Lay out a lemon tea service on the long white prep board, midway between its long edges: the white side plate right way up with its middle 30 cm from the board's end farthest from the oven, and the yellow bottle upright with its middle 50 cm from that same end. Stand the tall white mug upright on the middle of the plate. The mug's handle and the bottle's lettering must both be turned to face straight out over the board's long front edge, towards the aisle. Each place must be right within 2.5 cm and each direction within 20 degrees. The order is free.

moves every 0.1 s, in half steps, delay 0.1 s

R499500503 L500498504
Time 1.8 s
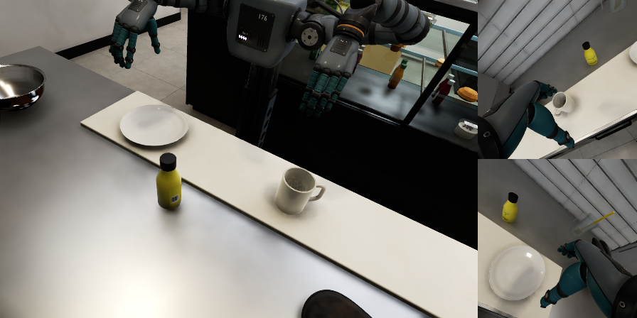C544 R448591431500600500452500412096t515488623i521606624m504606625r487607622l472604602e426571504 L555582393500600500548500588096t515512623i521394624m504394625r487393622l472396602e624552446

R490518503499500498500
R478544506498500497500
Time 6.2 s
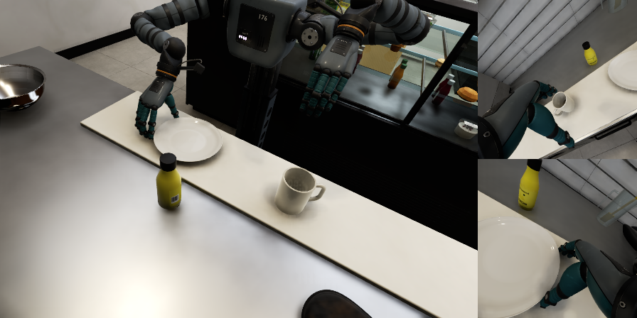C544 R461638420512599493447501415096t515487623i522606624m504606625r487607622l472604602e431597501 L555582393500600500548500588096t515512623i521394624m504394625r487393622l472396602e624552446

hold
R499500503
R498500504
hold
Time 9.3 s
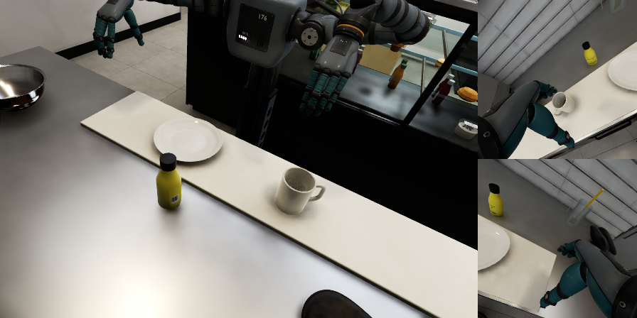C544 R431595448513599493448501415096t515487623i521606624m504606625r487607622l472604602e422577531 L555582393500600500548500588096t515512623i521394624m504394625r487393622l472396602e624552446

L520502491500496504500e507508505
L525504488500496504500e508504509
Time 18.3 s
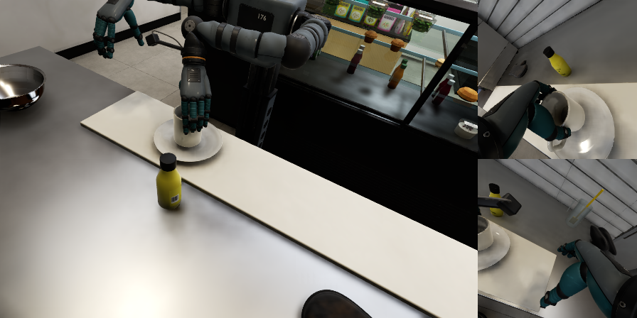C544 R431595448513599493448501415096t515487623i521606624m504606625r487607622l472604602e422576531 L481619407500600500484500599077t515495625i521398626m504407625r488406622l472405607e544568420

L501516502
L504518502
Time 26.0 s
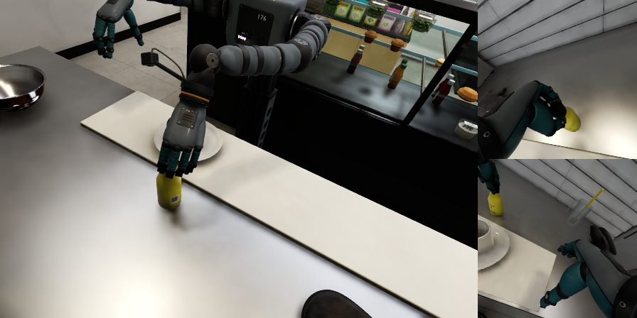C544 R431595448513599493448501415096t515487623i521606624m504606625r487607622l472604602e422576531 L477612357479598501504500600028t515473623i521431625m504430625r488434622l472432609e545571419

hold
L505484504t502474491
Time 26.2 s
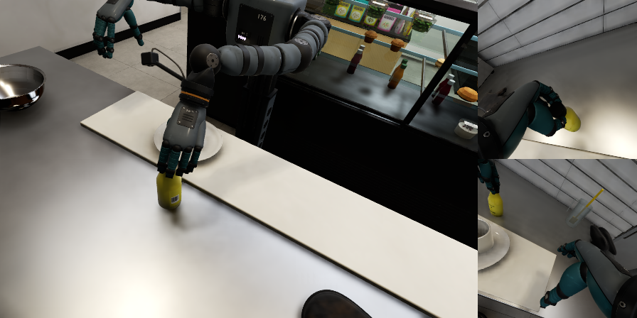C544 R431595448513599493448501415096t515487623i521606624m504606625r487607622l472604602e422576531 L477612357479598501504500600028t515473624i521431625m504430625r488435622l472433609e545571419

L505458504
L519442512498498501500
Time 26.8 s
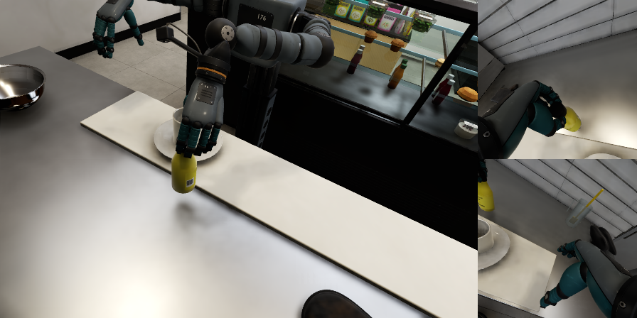C544 R431595448513599493448501415096t515487623i521606624m504606625r487607622l472604602e422576531 L489601364479598498495501600028t515473624i521431625m504430625r488436622l472433609e561564416

L601498555502480499500t503475491i499516495
L607498558502478499500
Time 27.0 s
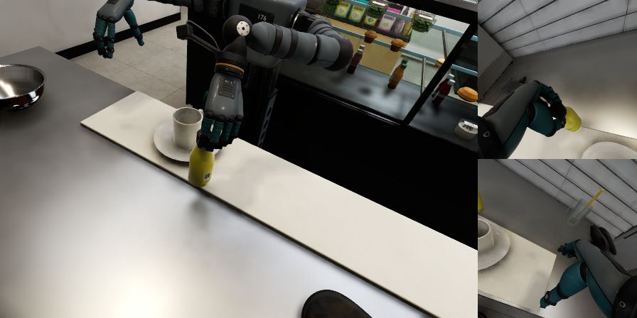C544 R431595448513599493448501415096t515487623i521606624m504606625r487607622l472604602e422576531 L497600369479598497489501599028t515473623i521431625m504430625r488436622l472433609e567564415

L608498560502476499500
L608498560502476499500e584498514
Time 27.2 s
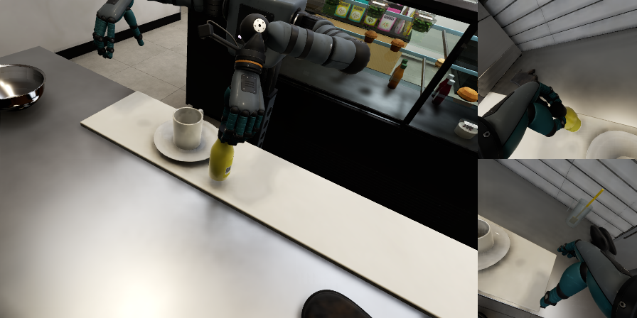C544 R431595448513599493448501415096t515487623i521606624m504606625r487607622l472604602e422576531 L509601375479598495480501598028t515473624i521431625m504430625r488436622l472433609e578564415

L588508549502482499500
L558524533502488499500
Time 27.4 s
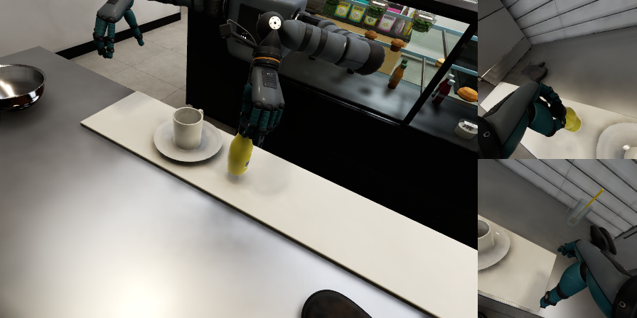C544 R431595448513599493448501415096t515487623i521606624m504606625r487607622l472604602e422576531 L520601382480598493472501596028t515473624i521431625m504430625r488436622l472433609e587564417

L531524517
L510510506502498499500
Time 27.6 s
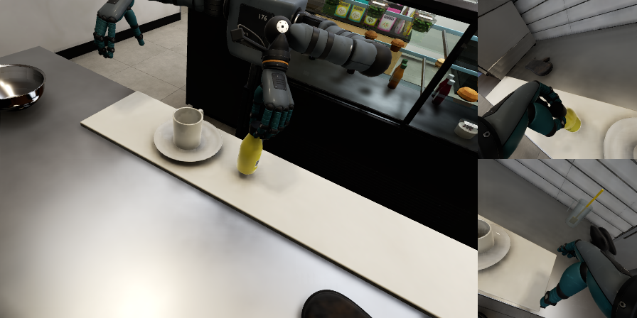C544 R431595448513599493448501415096t515487623i521606624m504606625r487607622l472604602e422576531 L525604385480598493469501595028t515473624i521431625m504430625r488436622l472433609e594566419

hold
hold
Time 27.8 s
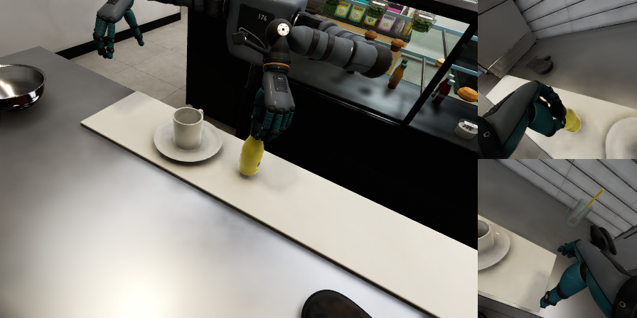C544 R431595447513599493448501415096t515487623i521606624m504606625r487607622l472604602e422576531 L525605385480598493468500595028t515473624i521431625m504430625r488436622l472433609e594566419

hold
hold
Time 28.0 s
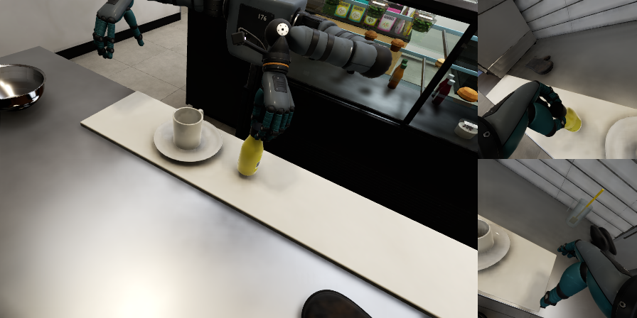C544 R431595448513599493448501415096t515487623i521606624m504606625r487607622l472604602e422576531 L525605385480598493468500595028t515473624i521431625m504430625r488436622l472433609e594566419

hold
L499498503
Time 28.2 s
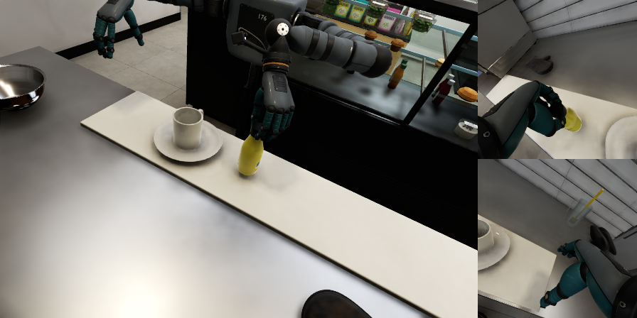C544 R431595448513599493448501415096t515487623i521606624m504606625r487607622l472604602e422576531 L525605385480598493468500595028t515473624i521431625m504430625r488436622l472433609e594566419

hold
L501498502
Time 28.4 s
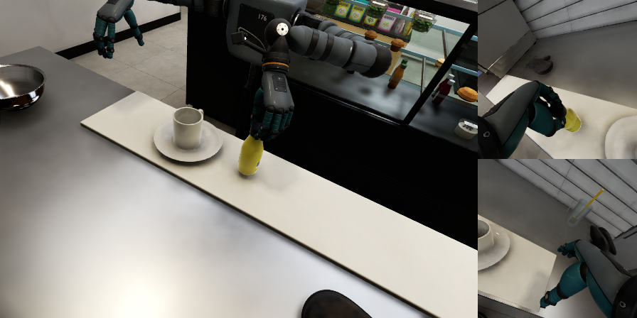C544 R431595448513599493448501415096t515487623i521606624m504606625r487607622l472604602e422576531 L525605385480598493468500595028t515473624i521431625m504430625r488436622l472433609e594566419

hold
hold
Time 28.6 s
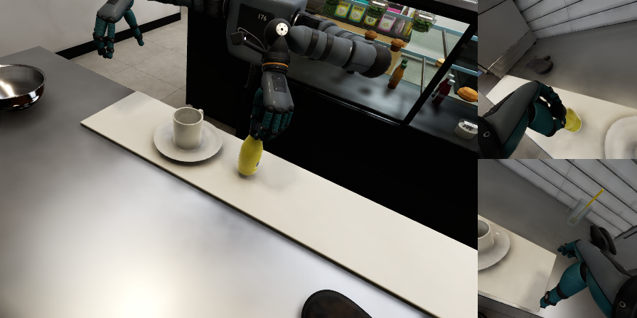C544 R431595448513599493448501415096t515487623i521606624m504606625r487607622l472604602e422576531 L525605385481598493468500595028t515473624i521431625m504430625r488436622l472433609e593566418

L504506502
L504514502
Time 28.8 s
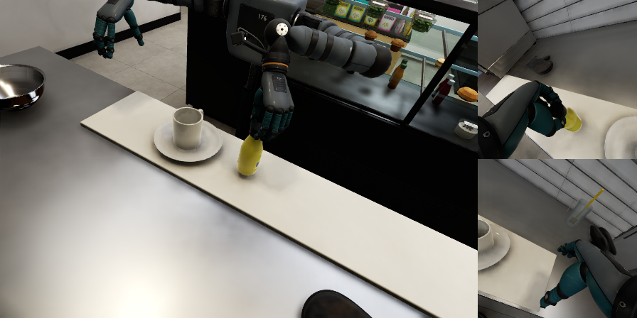C544 R431595448513599493448501415096t515487623i521606624m504606625r487607622l472604602e422576531 L525605385480598493468500595028t515473624i521431625m504430625r488436622l472433609e593566418

L502514503
L502510503
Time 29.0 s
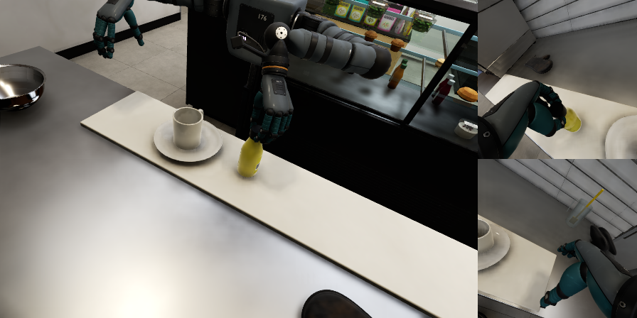C544 R431595448513599493448501415096t515487623i521606624m504606625r487607622l472604602e422576531 L525607385481598493468500595028t515473624i521431625m504430625r488436622l472433609e594567418

L502506503
hold
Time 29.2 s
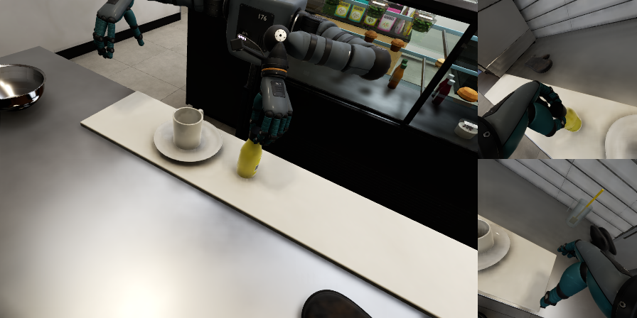C544 R431595448513599493448501415096t515487623i521606624m504606625r487607622l472604602e422576531 L525608385480598493468500595028t515473624i521431625m504430625r488436622l472433609e594567418

hold
Lt504475491i499517495m500511496
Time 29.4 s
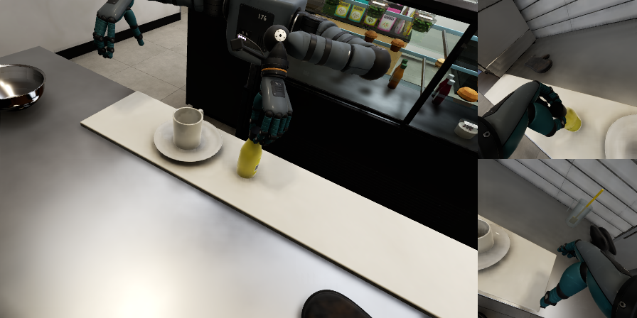C544 R431595448513599493448501415096t515487623i521606624m504606625r487607622l472604602e422576531 L525608385480598493468500595028t515473624i521431625m504430625r488436622l472433609e594568418

L504502502t503481494i499513497m500509497
Lt501493498i500504499m500503499
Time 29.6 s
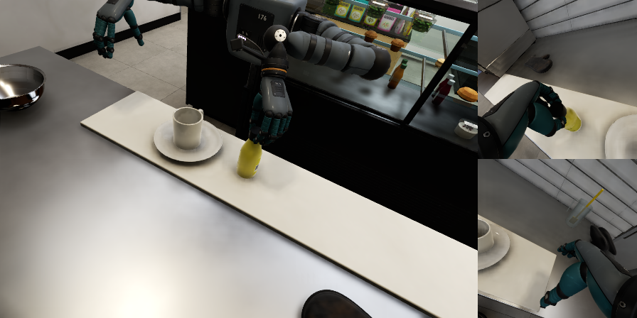C544 R431595448513599493448501415096t515487623i521606624m504606625r487607622l472604602e422576531 L525608385480598493468500595028t516473624i521431625m504430625r488436622l472433609e594568418

L504500502t499500500i500499500m500499500r500499500l500499500
L503498501t499501500i500499500m501498500r500498500l500498500
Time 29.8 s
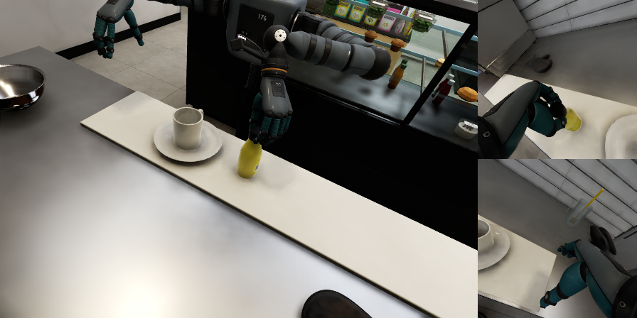C544 R431595448513599493448501415096t515487623i521606624m504606625r487607622l472604602e422576531 L525608385480598493468500595029t516474624i521430625m504430625r488436622l472433609e594568418

Lt499501500i500498500m500498500r500497500l500497500
L501498502t499501500i500498500m500497500r500497500l500497500
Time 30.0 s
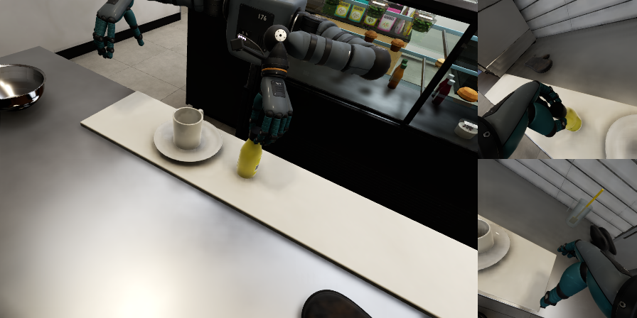C544 R431595448513599493448501415096t515487623i521606624m504606625r487607622l472604602e422576531 L525608385481598493468500595032t515475624i521429625m504428625r488434622l472432609e594568418

Lt499507500i500494500m500495500r500493500l500493500
Lt500514500i500489500m500490500r500489500l501488500
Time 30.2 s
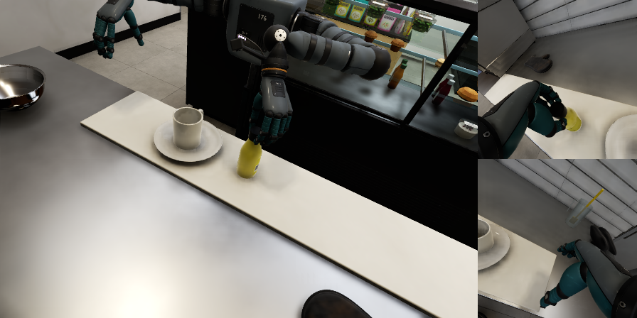C544 R431595448513599493448501415096t515487623i521606624m504606625r487607622l472604602e422576531 L525608385481598493468500595035t515477624i521427625m504426625r487432622l472430609e594568418

Lt500518500i500485500m500486500r500483500l501485500
Lt500511500i500491500m500491500
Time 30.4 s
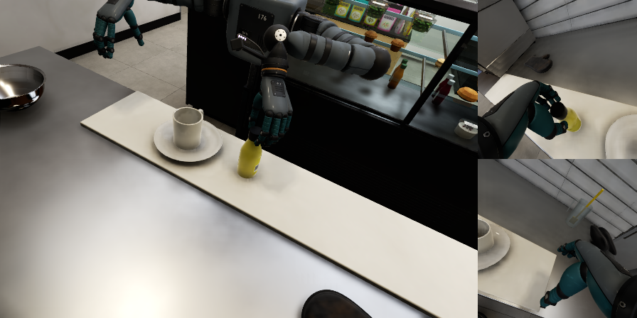C544 R431595448513599493448501415096t515487623i521606624m504606625r487607622l472604602e422576531 L525608385481598493468500595056t515488624i521417625m504417625r487421622l473418610e594567418

Lr500491499
Ll500497500
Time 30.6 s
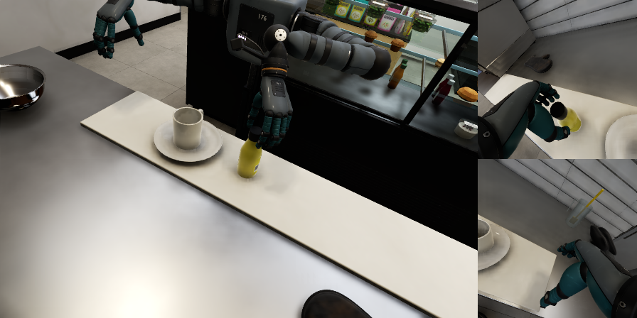C544 R431595448513599493448501415096t515487623i521606624m504606625r487607622l472604602e422576531 L525608385481598493468500595065t515493624i521413625m504413625r487415622l473414610e594567418

L503478501r500499500
L504450502
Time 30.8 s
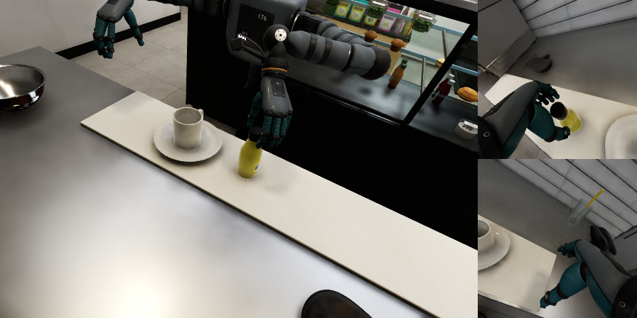C544 R431595448513599493448501415096t515487623i521606624m504606625r487607622l472604602e422576531 L525608385481598493468500595065t515493624i521413625m504413625r487413621l473412609e594567418

L514432508500502500500
L530426515501506497500e519468512
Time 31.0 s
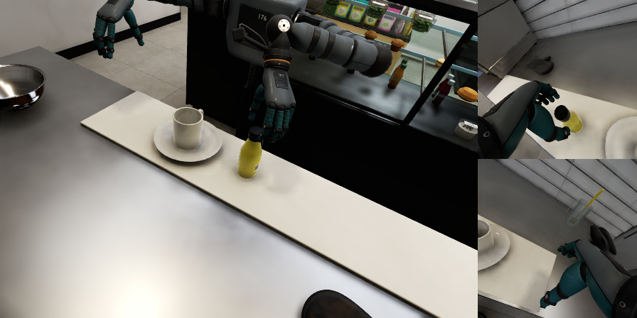C544 R431595448513599493448501415096t515487623i521606624m504606625r487607622l472604602e422576531 L525601385480598493469500595065t515493624i521413625m504413625r487413622l473411609e594566419

L552428523500510496500
L568434530501514495500
